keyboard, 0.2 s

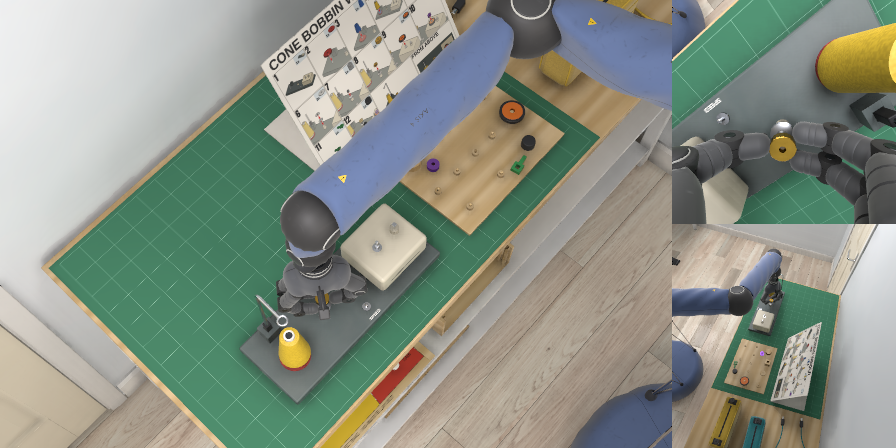R -109 1453 536, -1 100 0, -99 -1 -12, 19, tips 0 -24 160, 15 17 160, -15 17 160. Base. Camera 2366, -5 90 43, 100 6 0

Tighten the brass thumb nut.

> w1 q21 z2
